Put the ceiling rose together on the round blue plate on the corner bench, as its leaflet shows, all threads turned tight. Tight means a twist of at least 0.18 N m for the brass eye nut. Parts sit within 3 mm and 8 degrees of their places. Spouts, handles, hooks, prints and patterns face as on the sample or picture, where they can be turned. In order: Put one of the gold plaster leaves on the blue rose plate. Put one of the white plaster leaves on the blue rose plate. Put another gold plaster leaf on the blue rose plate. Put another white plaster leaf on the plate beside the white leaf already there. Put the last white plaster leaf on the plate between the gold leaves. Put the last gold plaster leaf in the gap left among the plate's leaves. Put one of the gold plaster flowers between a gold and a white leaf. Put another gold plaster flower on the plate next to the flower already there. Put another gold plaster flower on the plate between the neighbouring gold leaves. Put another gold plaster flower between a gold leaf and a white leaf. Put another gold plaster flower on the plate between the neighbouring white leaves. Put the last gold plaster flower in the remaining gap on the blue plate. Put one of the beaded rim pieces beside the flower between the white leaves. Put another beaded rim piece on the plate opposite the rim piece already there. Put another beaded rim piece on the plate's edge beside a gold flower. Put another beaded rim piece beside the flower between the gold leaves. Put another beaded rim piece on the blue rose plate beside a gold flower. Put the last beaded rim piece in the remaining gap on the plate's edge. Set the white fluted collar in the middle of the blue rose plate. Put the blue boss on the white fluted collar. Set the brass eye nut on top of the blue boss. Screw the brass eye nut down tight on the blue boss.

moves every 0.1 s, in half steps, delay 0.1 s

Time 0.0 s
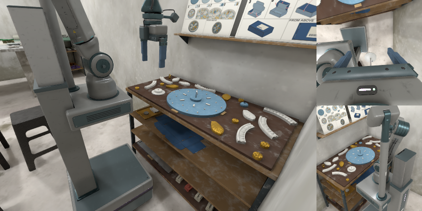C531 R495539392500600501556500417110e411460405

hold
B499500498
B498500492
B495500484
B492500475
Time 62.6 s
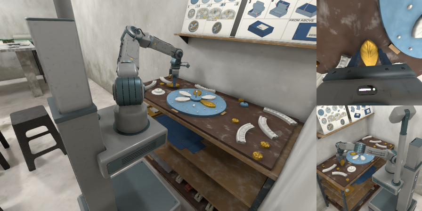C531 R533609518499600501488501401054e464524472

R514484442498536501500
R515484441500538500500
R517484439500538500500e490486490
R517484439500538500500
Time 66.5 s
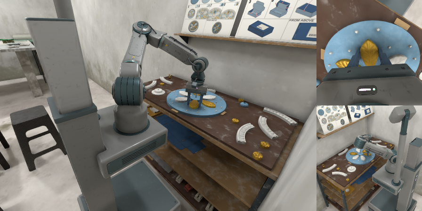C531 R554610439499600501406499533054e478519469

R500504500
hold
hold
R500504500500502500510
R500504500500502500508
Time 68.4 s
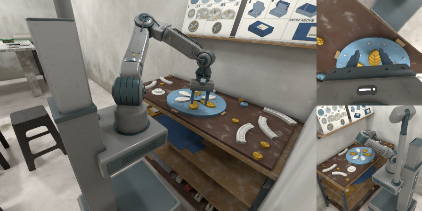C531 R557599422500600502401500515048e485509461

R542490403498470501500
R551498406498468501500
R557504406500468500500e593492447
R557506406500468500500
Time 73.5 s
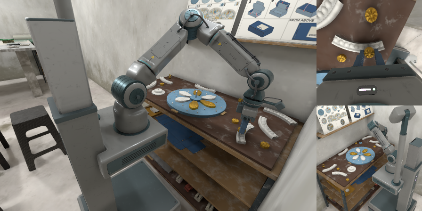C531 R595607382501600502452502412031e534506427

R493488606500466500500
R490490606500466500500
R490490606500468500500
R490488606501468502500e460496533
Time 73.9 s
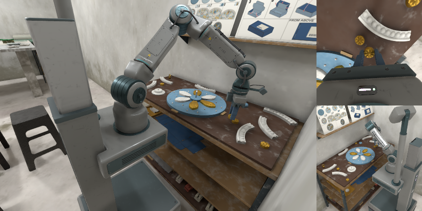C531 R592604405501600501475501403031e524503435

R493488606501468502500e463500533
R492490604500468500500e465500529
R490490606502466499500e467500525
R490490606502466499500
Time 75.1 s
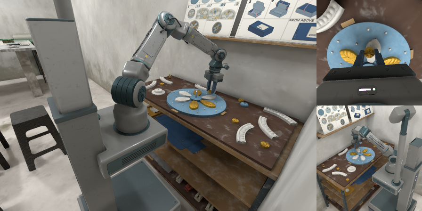C531 R586602474499600502547502412031e508509453

R496512548500484500500
R497508530501490502500
R500504513
R500502503
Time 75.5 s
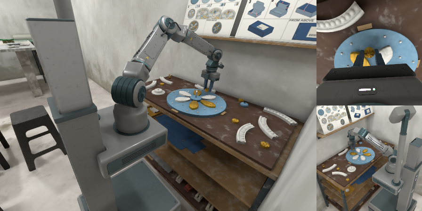C531 R585604483499600502556502417031e508513456

hold
hold
R502500499499500498500
hold
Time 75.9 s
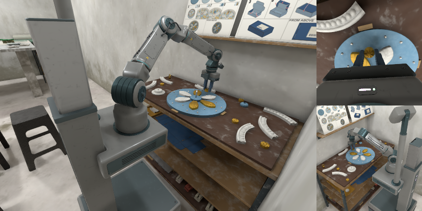C531 R585604483499600502556502417031e508513456

hold
hold
R500502500
R500506500
R502514499
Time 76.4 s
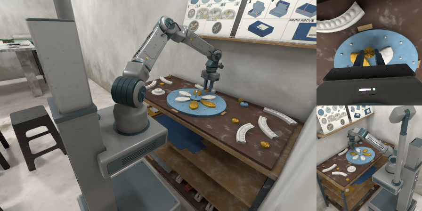C531 R585604483500600502556502417031e508513456

R500520497
R500522500
R500520500
R502516499
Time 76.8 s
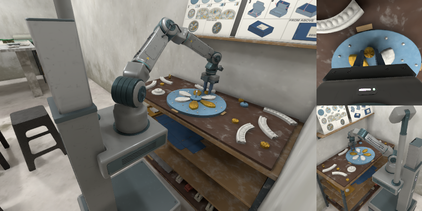C531 R585608483499600502556502417031e509515457

R499510498
R500504500
hold
hold
hold
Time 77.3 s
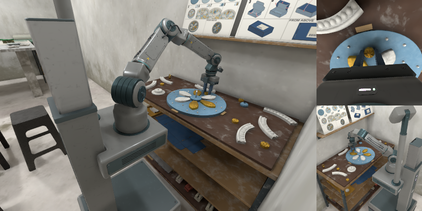C531 R585610483500600502556502417031e510516457

R500502500500500500510
R500502500500500500508
hold
hold
hold
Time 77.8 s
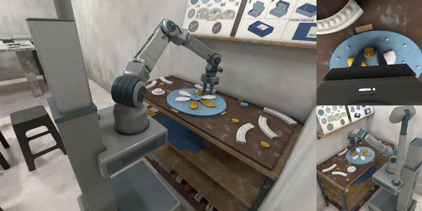C531 R585610483500600502556502417039e510516458

R500500500
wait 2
R500496500
R500492500
R504484502
R512478506502500499500
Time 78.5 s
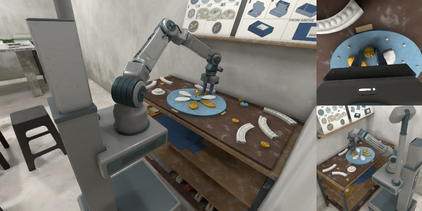C531 R586609483500600502556502417039e509515457

R527474512503500498500
R543472517504500495500
R558478511504500492500
R568482496506500491509e532516493
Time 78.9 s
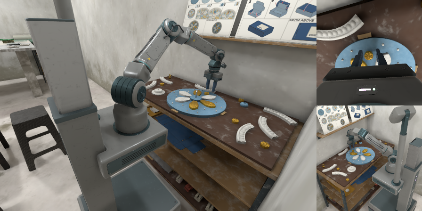C531 R593603486502600504556502417039e512516456

R568488471507500490500e532508486
R564496446509500488500e531494474
R561498426509500488500e530484467
R559500415507502490500e531482464
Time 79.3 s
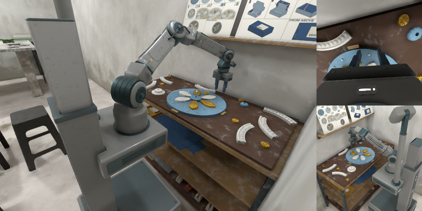C531 R607602478510599509556502417048e519517453

R561502426507502490500e535490463
R568502444507500490500e539504468
R577504472507500490500e543522474
R580506497507500490500e549538482
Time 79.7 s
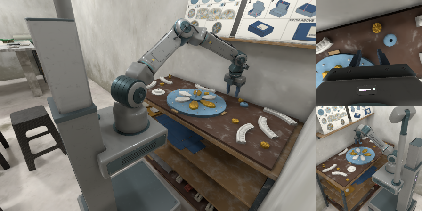C531 R621602463518597514556502417048e527516445

R577506515507500490500e546546488
R565504523506500491500
R547502522
R529502515502500496500
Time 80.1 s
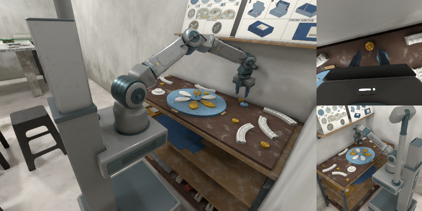C531 R637603467524595518556502417048e537525442

R513500508
hold
R500500500
hold
hold
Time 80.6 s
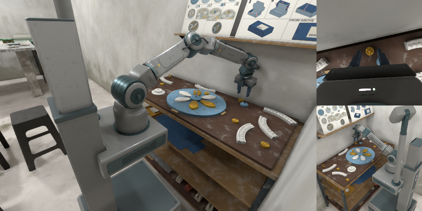C531 R639603468525595519556502417048e540529441

R500504500
R500512500
R500522500
R500530500
R500532500
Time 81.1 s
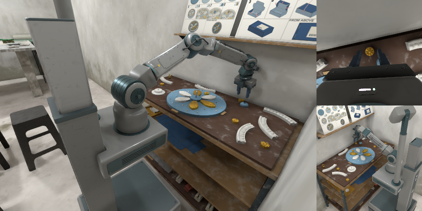C531 R639606468525595519556502417048e540530442

R502532499
R502524499
R500516500
hold
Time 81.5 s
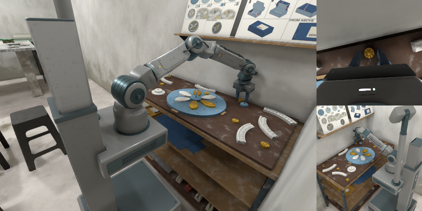C531 R640612468525595519556502417048e542532442

hold
R500500500500502500477
hold
R500500500500500500500
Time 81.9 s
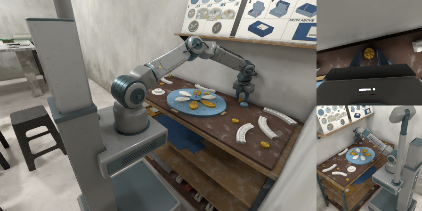C531 R639613468525595519555502417032e542533442

hold
hold
R500500500500500500490
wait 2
R500496500
R500492500
R493486498
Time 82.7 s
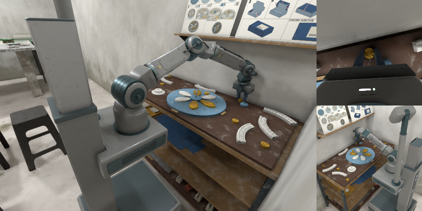C531 R639612468525595519555502417031e542533442

R484480495500498500500
R464474489
R448472484500496500500e453440508
R427470477500496500500e442428506
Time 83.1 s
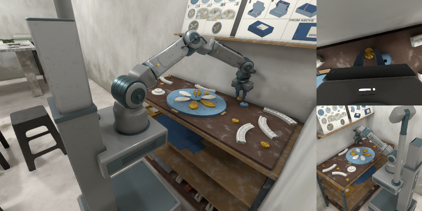C531 R634608466525595519556502417031e538527442

R415472471500496500500e436420498
R409472469498494501500
R406476469498494501500
R407484470498494501500
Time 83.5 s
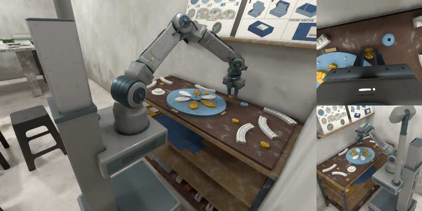C531 R616602461525595520559501420031e525510442

R410494471498494501500
R421504475500494503500
R436510478e468468484
R455512484500498500500e478482491
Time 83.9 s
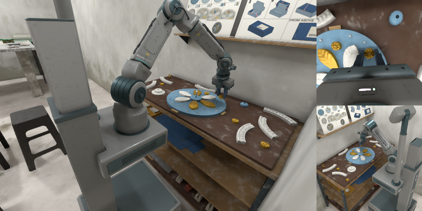C531 R598601455524595521563502422031e513496436

R473510491500498500500
R486506495
hold
R500500500
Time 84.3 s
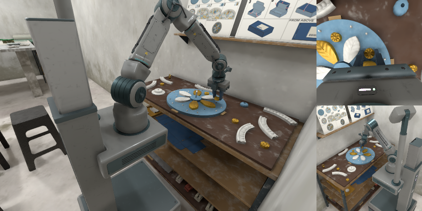C531 R592603453524595522564502423031e510493434

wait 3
R501502502
R501508502
R501514502
R502518499
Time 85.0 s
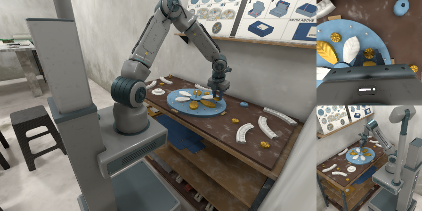C531 R593604453524595522563502423031e510494435

R500520500
R500522500
R500516500
R500510500
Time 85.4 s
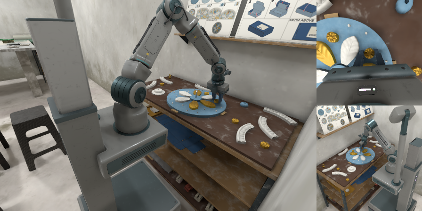C531 R593608453524595521563502423031e513496435

hold
R500504500
hold
hold
R500504500500500500510
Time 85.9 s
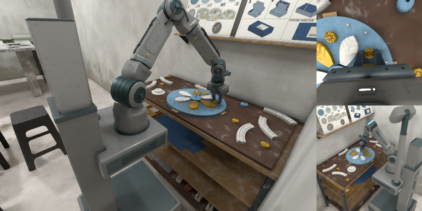C531 R593609453524595522563502423031e513496435

R500504500500500500508
hold
hold
hold
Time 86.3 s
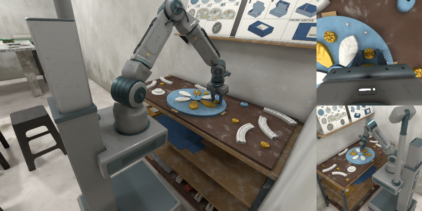C531 R593610453524595521563502423039e513496435

hold
R500496500
R500490500
R498480497498500501500
R494470489497498502500
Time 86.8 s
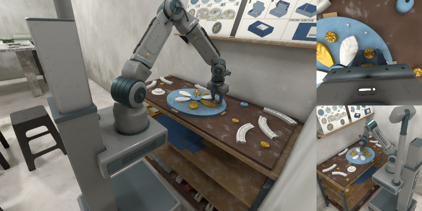C531 R593608453524595521563502423039e513496435

R491460474495496504500
R487454457495496506500
R490458437493494510500
R499466423490492513509
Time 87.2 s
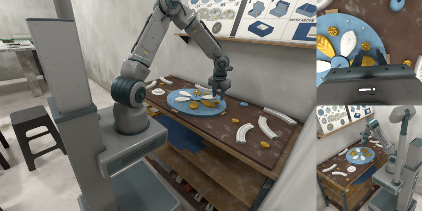C531 R590599446520596519566501425039e509492432

R513482412487492512500e522504489
R528498408487492512500e541518494
R540514407487490512500e558530494
R541524406487490512500e565536493
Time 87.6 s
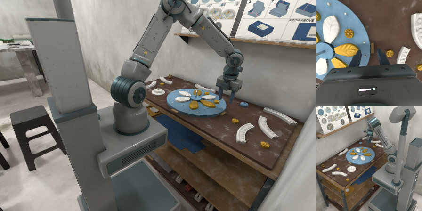C531 R595597427510599511570501429048e513492428

R534528416488492511500
R526528432489494508500
R516524452492496506500
R508518471495496504500
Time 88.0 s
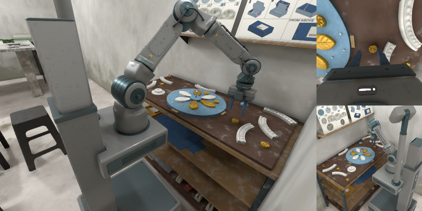C531 R602602410502600503574501433048e526499427

R503510485
hold
hold
hold
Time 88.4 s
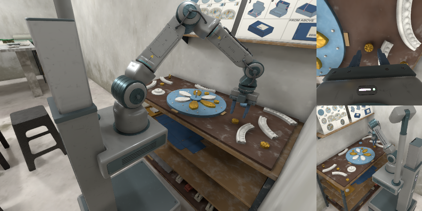C531 R602604407501600501575500434048e529501426

hold
R500504500
R501510502
R500522503
R498530501
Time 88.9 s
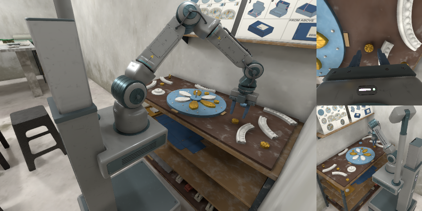C531 R602605407501600501575500434048e529501426

R499532498
R502530499
R500524500
R500516500
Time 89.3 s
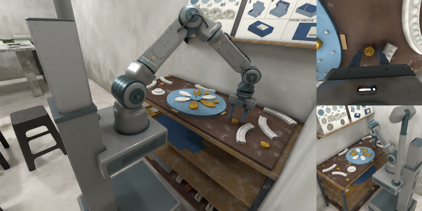C531 R602612407501600501575500434048e532504426

R500506500
hold
R500500500500500500477
hold
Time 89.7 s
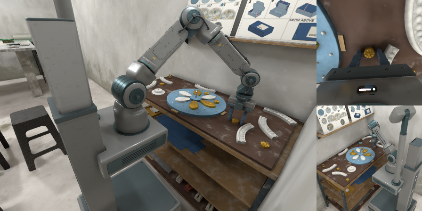C531 R602614407501600501575500434048e533505426

hold
hold
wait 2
R500496500500500500490
R498490501e493500508
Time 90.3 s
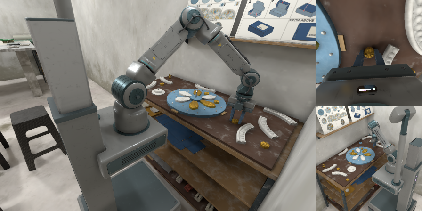C531 R602614407501600501575501434031e533505426

R495482504e488494507
R486476511500496500500
R470470520500490500500
R454468532500486500500
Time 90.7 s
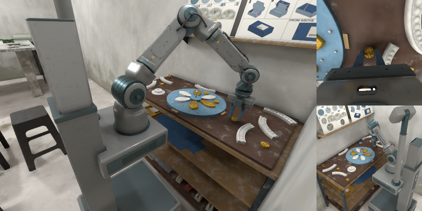C531 R600610409501600501576500436031e530503427

R438466547500482500500
R424468555498476501500
R416476561498474501500e425456507
R418484560501474502500e430464503
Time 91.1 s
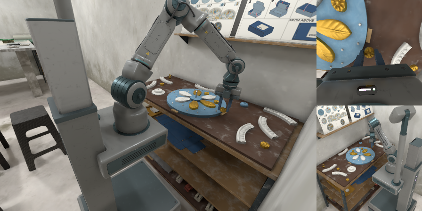C531 R586603419501600501585500448031e517494428

R427496553501476502500
R440506543500480500500
R459510531500486500500
R472510519
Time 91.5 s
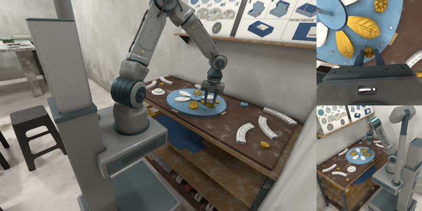C531 R571603430501600501593500463031e504487428

R486508508501496502500
hold
R502500499500500500500
hold
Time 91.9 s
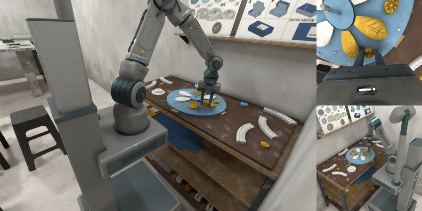C531 R568604432500600502594501465031e503487428

hold
R503502500
R501506502
R500514500
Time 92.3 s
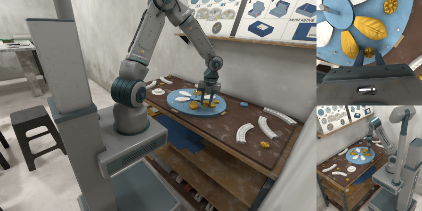C531 R568604432500600502594500465031e503487428

R499520498
R500522500
R500520500
R502516499
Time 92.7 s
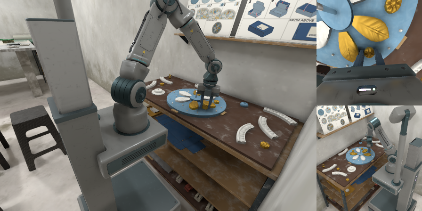C531 R568609432500600501594500465031e505489429

R500510500
hold
hold
hold
R500502500500500500510
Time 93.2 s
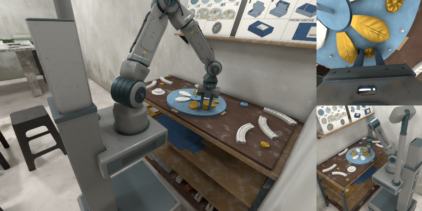C531 R569610432500600502594500465031e507489430

R500502500500500500508
hold
hold
hold
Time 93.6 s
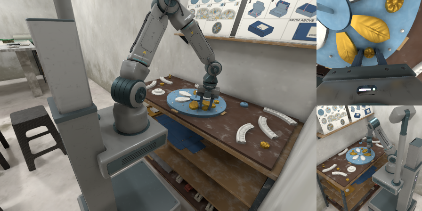C531 R569610432500600502594500465039e507490430

hold
R500496500
R500492500
R499484496
R498478487498498501500
R497472467
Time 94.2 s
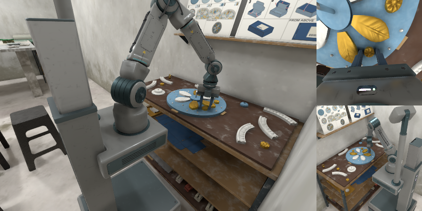C531 R569609432500600501594500465039e506489429

R499470446497498500500
R500472424496496501500e494482472
R502478410494496502509
R515484408494494502500
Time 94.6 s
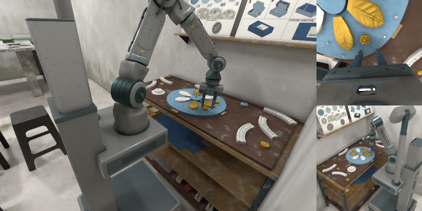C531 R568603421500600499594500467039e504485424

R533488407494494502500
R553494414494496502500
R566498422492496503500e560528500
R577500426493494500500e567536502
